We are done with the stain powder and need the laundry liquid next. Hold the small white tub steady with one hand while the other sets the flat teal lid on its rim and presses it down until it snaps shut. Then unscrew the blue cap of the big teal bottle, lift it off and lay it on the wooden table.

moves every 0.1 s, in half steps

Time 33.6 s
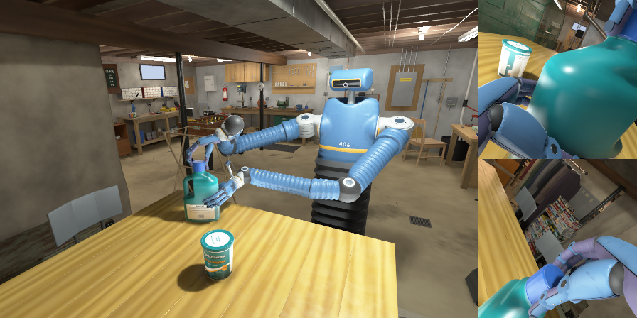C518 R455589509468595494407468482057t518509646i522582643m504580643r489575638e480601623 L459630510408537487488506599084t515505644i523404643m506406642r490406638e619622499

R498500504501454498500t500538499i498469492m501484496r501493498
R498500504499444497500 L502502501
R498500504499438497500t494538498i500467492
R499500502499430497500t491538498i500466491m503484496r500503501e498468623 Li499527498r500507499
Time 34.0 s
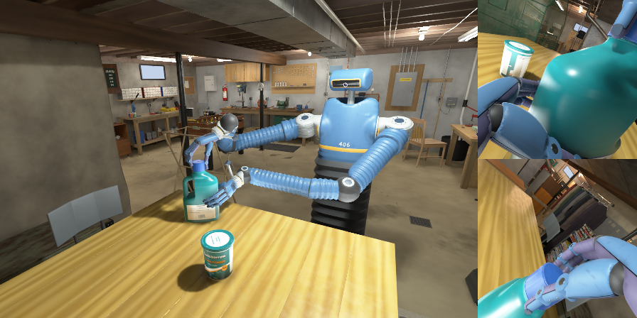C518 R454589511472595484420468449055t526511646i521583643m503580643r490570637e479600637 L459630510408537485486506599083t517505644i522405642m506408641r490408638e619622499

R497500501499420497500t487538498r500506501
R496500503500412496500 L499502497
R495500502500410496500t486537497i500466491r500496499
R490500502499412497500
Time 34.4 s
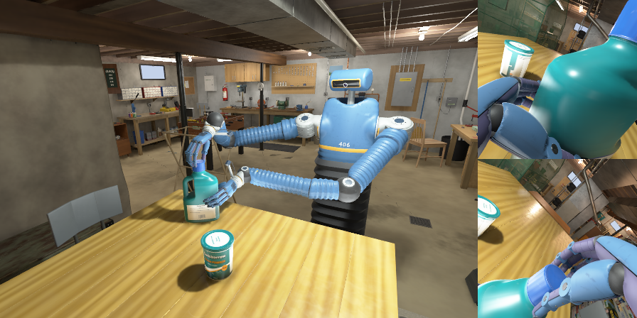C518 R454589511486595472462469413056t510511646i524582643m506582643r489575638e480596652 L459630510408537486487506599083t516505644i522406642m506408641r489409637e619622499

R489500499499414497500t499537497i498468492m501480495
R487500499500418496500 L499502497
R486500496502416496500t504538499 Lt500459498i499526498m500512500
R487500494503410499500t506538499
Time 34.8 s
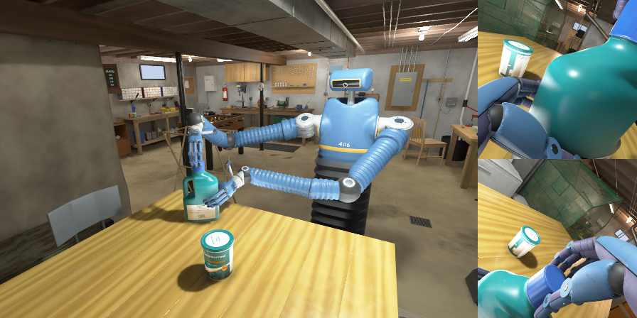C518 R453588511505595469517468407056t508510646i525580643m507582643r489574638e480597650 L459629510408537487488506599083t516505644i522406642m505408642r489409637e619623499

R488502492503404499500t507538499r500494499
R487502490503402499500
R491502487504404500500t507539499r500496499
R493500486504410502500i495469492r500498500 L499504497
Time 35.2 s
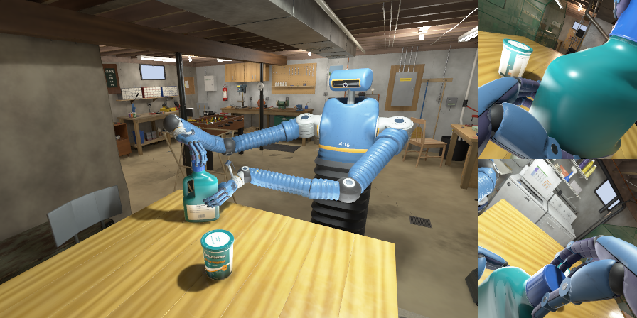C518 R451588511524595478571468438057t512509646i525580643m507581643r489573637e480600624 L459629510408537487488505599083t515505644i522406642m505408642r489409637e620623499

R497500488504426502500e503458409
R498502490504448502500t506539498m499481494r501500500e500456453
R498502495504472502500t502520501i499484497m500490498r501500500e495466491 L497504501
R501500494504488502500t499500500i501500500m501500500r500500499 L498504499
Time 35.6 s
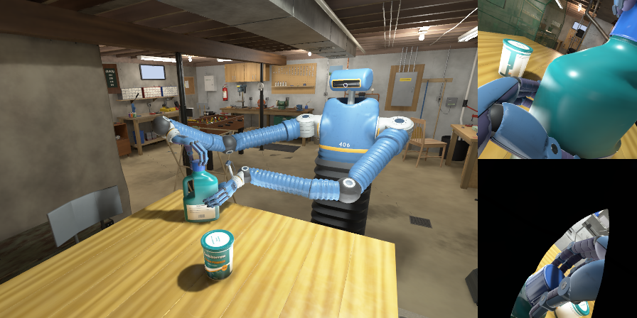C518 R451588510530595487587468463058t514508645i524581643m506581643r489573638e481592608 L459629511408537487488505599083t515505644i522406642m505408642r489409637e619623499

Rt498499502i501500500m501501500r499501500
R502502496t498500501i500501500
Rt498500499i500501500m500502500r500502500 L499504497t500459498r500507500
Ri500502500r500502500
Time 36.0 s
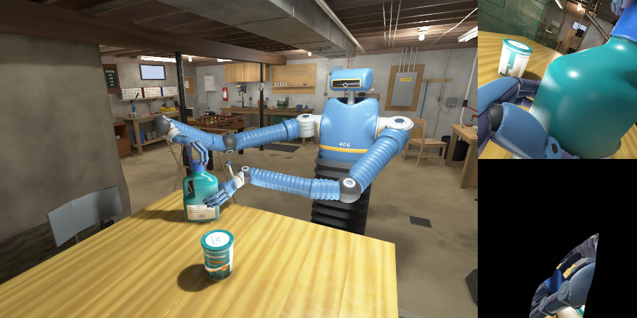C518 R451588510529595488588469464063t512505646i524582643m507582643r489574637e481591607 L459629510408537487488505599083t515506644i522406642m505409642r489409637e620623499

Rt500495499i500505500m500505500r500506500
R500504496t502486496i499508499m500508499r500509500
Rt503479494i499510499m500510499r501511500
Rt502484496i499506499m499506499r501511500
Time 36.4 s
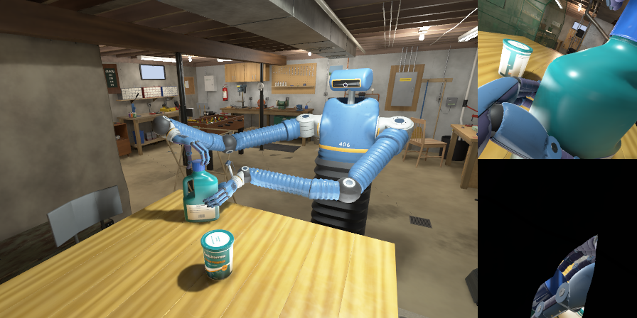C518 R451588510529595488588469464090t514487641i523592642m507592643r489585638e481591607 L459629510408537487488505599083t515506643i522406642m505409642r489409637e619623499

Rt501494500r501510500
Rt500499501
R499502497500506500500t500502500r500503500
R499502497500516500500
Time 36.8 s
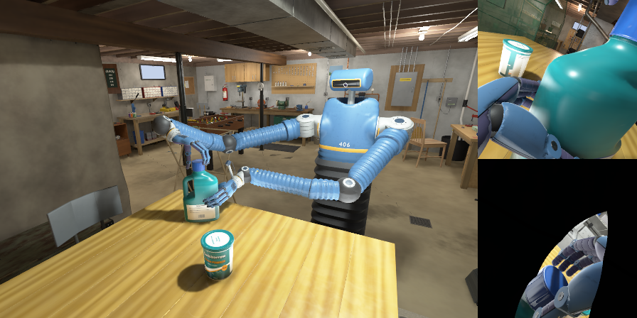C518 R451588510528595487587469461093t515485641i523593642m506593642r490593638e481591607 L459629510408537487488505599083t515506643i522406642m505409642r489409637e619623499

R502502501500538500500
R505502504500562500500t500503503 Lt499459498i500525498r501506500
R506502507500582500500t500503502e489522665
R510502507498594499500t500503499e494502685
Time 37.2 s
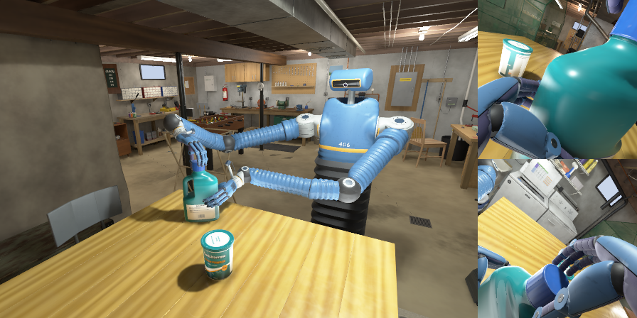C518 R451588511519595477559470425090t515488643i523593642m506593642r490593638e479596626 L459630510408537487488505599083t515505642i523406642m506408642r490409638e619623499

R514500504497596501500 L501502498
R515500500497592501500
R516502494497588501500 Lt499461499
R514504493496582500500
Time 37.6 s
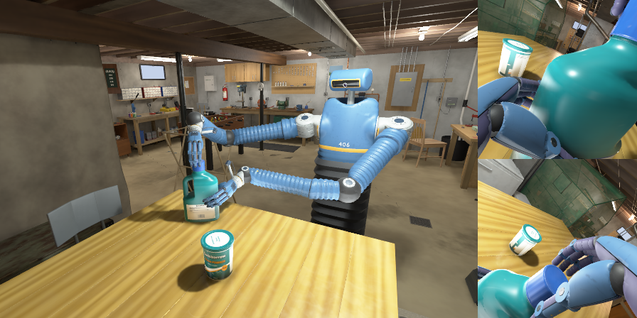C518 R453588511500595470502470405088t515490641i523593642m506593642r490593638e479592652 L459629511408537487488505599083t514505642i523406642m506408642r490408638e620623499

R512502492497578501500 L500504496
R511504494498578499500
R511502492500580500500
R509502491499584502500
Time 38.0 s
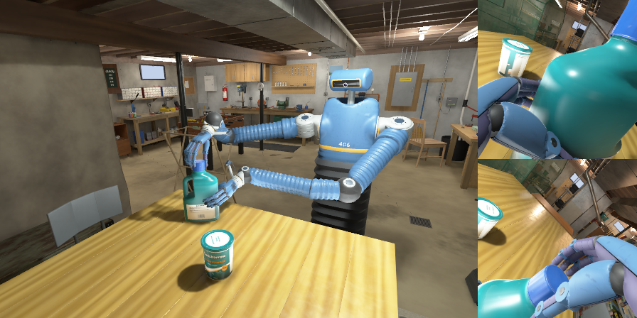C518 R454588511485595474450470419088t515490641i523593642m506593642r490593638e479590655 L459629511408537488489505599083t514505642i523406642m506408642r490408638e620623499

R509502486499590502500 Lt501461500
R509504485501596503500
R508500484501594503500e497514408
R505500485501584503500t500503500i500497500m500498500r500498500e500506410
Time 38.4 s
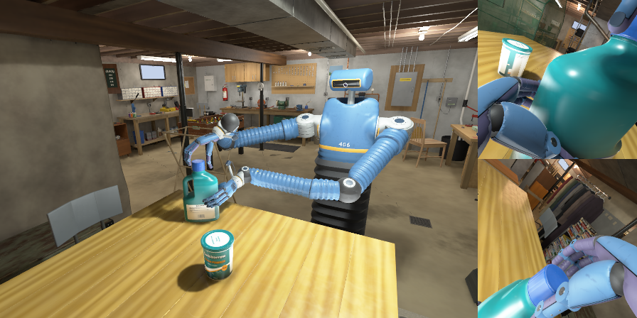C518 R455588510472595488411469466088t515490641i523593642m506593642r490593638e478595637 L459630510408537488489505599083t515505642i523406642m506408642r490408638e620623499

R503500488504562502500t500505501i500494500m500495500r500495500e501500436
R502502492504540502500t500505501 L500502500
R500502496502520501500t500505501i500495500m500495500r500495500
R502502496502508501500t500501500i500499500m500499500r500496500
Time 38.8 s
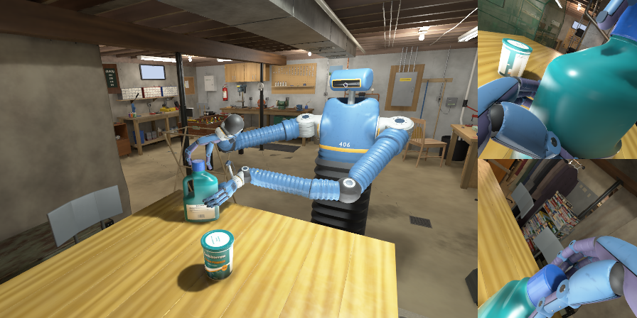C518 R455588509469595496406469489075t515496642i523586642m506587642r490587638e479595623 L459630511408537488489505599083t515505642i523406642m506408642r490408638e619623499

R501502498t500510503i499493500m500496500
Rt500521504i499487499m500493499r500494500
R500502496t501524504i499485499m500492499 L499502497
Rt500508501i499492499m500497499
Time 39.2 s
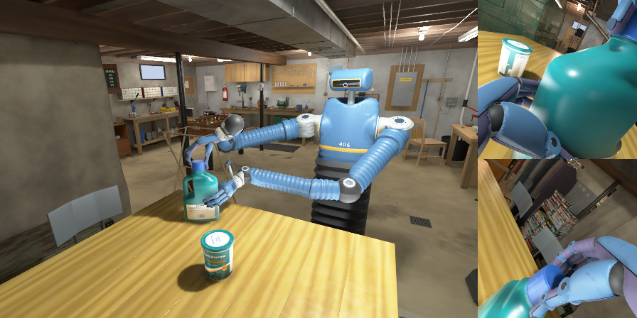C518 R455588509469595497406469489060t515509646i523583642m506585642r490581638e479595623 L459629510408537488489505599083t515505642i523406642m506408642r490408638e620623499

Rt500509501i499489499m500495499 Lt502460499i498526498r499507499
R499502497500492500500
R496502500500482500500t501513501i499485498m500490499r500497500
R492502503500462500500r500496500 L501504498
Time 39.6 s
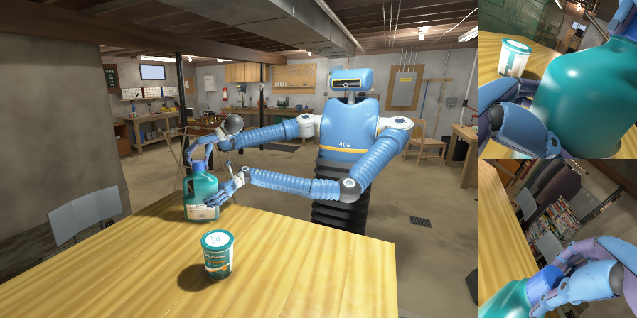C518 R455588510469595494407468481060t515507645i523582642m505583642r490579638e479595625 L459629511408537488489505599083t515505642i523406642m506408642r489408638e619623499

R493502506501438498500
R492502507501420498500t500516501m501494499r500498500e498474647
R489504508499408497500e503462654
R490504507499406497500e509460643
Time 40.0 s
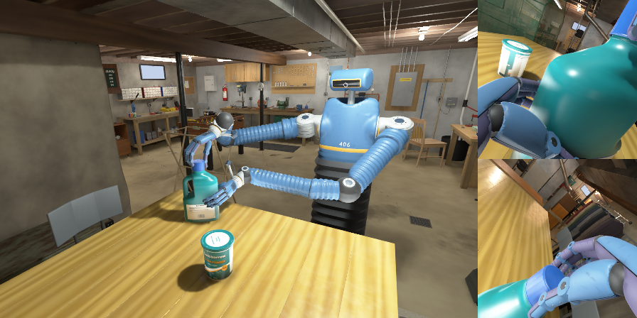C518 R454588511477595479433469432061t516506645i523581642m506582642r490577638e478592646 L459629511408537487488506599083t515505642i523405642m506408642r489408638e619623499

R489504504499408497500
R487504500499414497500t498516501i499488498
R486502498497420496500 L501502494
R486502498497422496500
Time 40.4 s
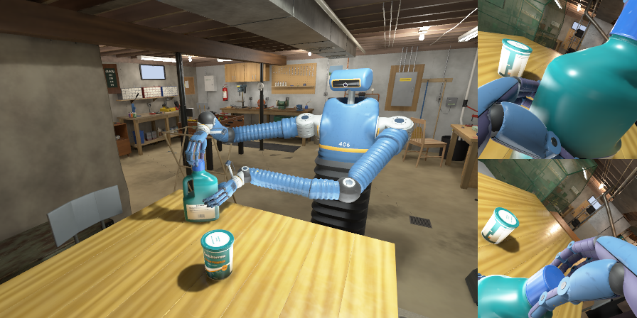C518 R453588511493595470483469406061t515506645i524582642m506583643r490576638e479589657 L459629511408537487489506599083t515505642i523406642m506408642r489409638e619623499

R486502496499422497500
R485502495501420498500
R486502491501416498500 L502504496
R485502489501408498500
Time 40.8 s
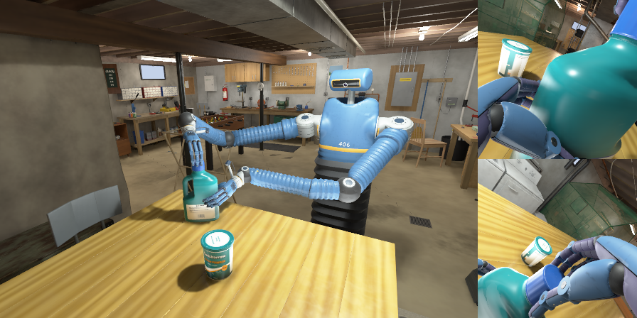C518 R451588511512595471538469413061t515507645i524582642m506583643r490576638e478593646 L459629511408537487489506599083t515505642i523405642m506408642r489408638e619623499

R487502490501406498500
R488502488503410499500
R491500487502424501500
R494502489502446501500i498485498m500492498r500497499e504478435
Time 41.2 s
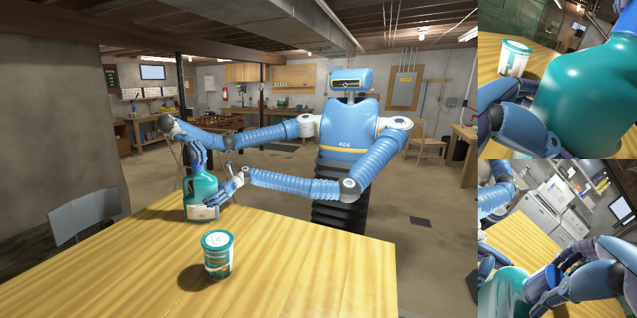C518 R450587510526595481580468449060t515508645i524583642m506584643r490577638e479594618 L459630511408537487489506599083t515505642i523406642m506408642r489409638e619623499

R496502494503468499500e501482474 L501502498
hold
R499502493502494501500
R498502495
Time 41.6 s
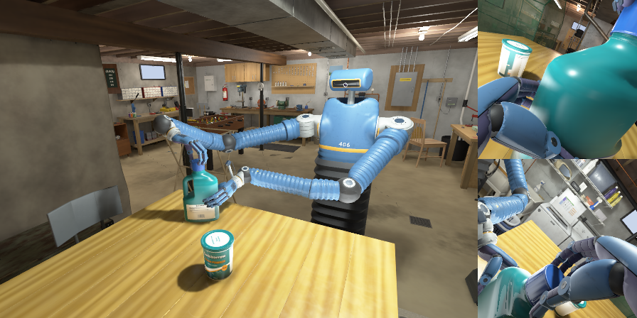C518 R450587510528595485585468457060t515508645i524582642m506584643r489576637e480591611 L459629511408537487489506599083t515505642i523405642m506408642r489408638e620623499

hold
L502502496
R500498496
R500494496 Lt500460499i499526498r501507499
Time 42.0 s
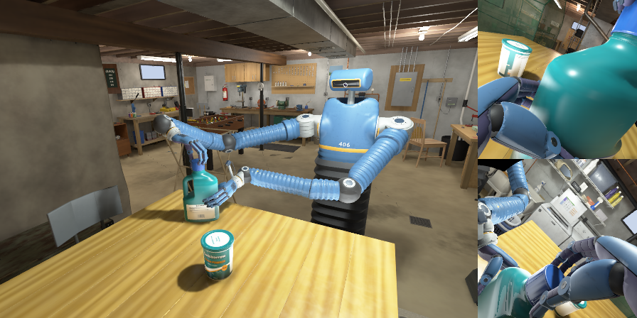C518 R450587510528595485585468457060t515508645i524582642m506584643r489576637e480591611 L459629511408537487489506599083t515505642i523406642m506408642r489408638e620623499

R498490495
R498490495
Rt501514502r500499500
hold
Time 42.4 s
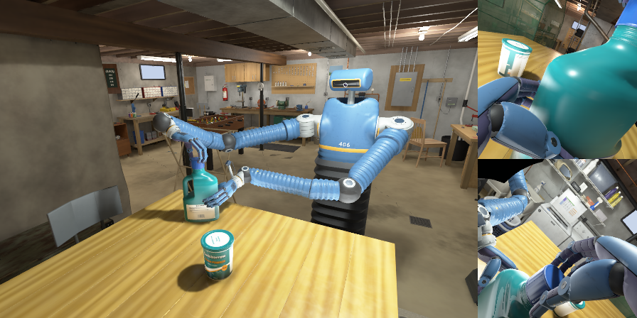C518 R450585510528595485585469457059t515509645i524582643m506584643r489576637e480590610 L459629511408537488489505599083t515505642i523406642m506408642r490408637e620623499

hold
hold
R498490495
R498478495
R500460496
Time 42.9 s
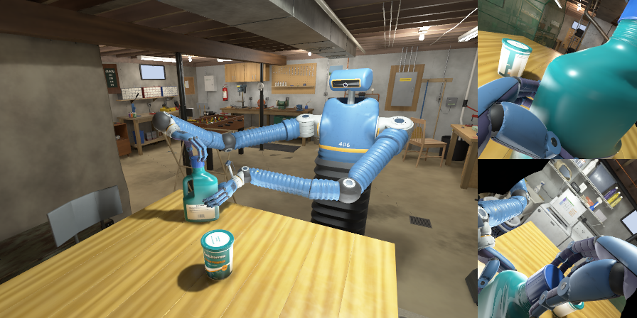C518 R450583510528595485585469457059t516509646i524582642m506583643r489576637e480589609 L459629511408537488489505599083t515505642i523406642m506408642r490408637e620623499

R500446496
R495438497502504501500t499512500m500491497
R490440498502510501500 Lt501470501i499520499m500510499r500505499
R477442502500520500500e489468537 Lt500490502i500507500m500503500r500502500
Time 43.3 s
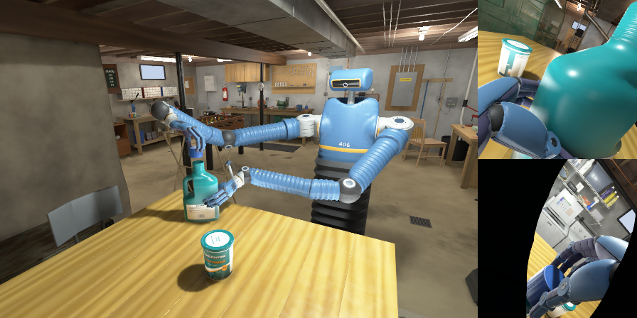C518 R449571510527595485583469454061t515507645i524581643m506583642r489575637e480583606 L459629511408537488489505599083t515505642i523405642m506408642r490408637e620623499

R464444507500532500500i498487498m500493499r501500500 Lt500501500i500499500m500499500r500499500
R448456513500544500500 L499502497
R440476514500552500500 Li500504500m500503499r500503500
R436502514497558501500 Lt501492503i500504501r500503500
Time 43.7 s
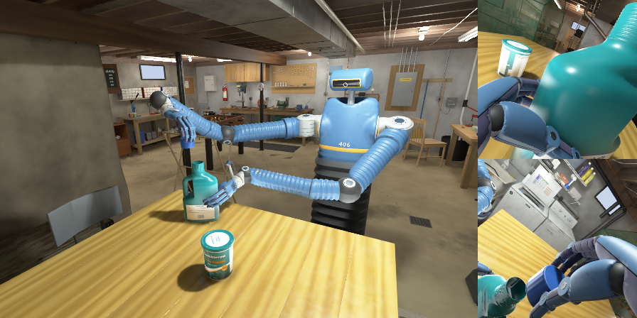C518 R439561513522595478566469432061t514506645i523581643m506583643r490576637e478578614 L459629511408537488489506599097t513513643i523400642m506403642r490404637e620623499

R437528513499558502500 Lt501498500i500501501m500499500r500499500
R437560513500558500500 Lt500510498i500495500m500492500r500491500
R439584513500556500500e497536620 L501504498t501514498i500491500m500488500r500488500
R443602513499552502500t501516501r500499500e503538623 L508504497t501513497i500489500m500489500r500488500e499496497
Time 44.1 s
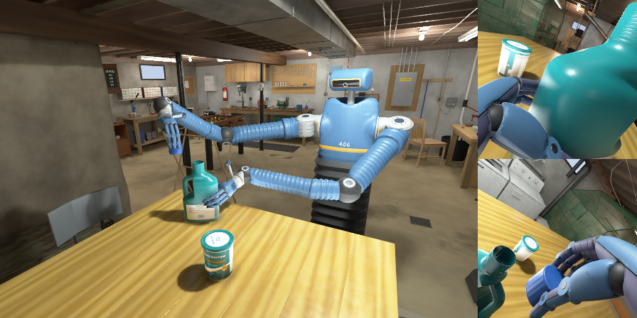C518 R425571516511595471533469411061t514507645i523581643m506583643r490576637e477584630 L459629511408537488489506599105t514517642i523397643m506397642r490397638e620623499

R448612511499548502500e506536615 L520502496t501509497m500492500r500492500e507498490
R455618506497542501500e509532604 L536496495t500505498i500497499e517504482
R460622506499538502500e512526594 L550498492e530510474
R464624505499534502500e511524585 L560496495e534512470
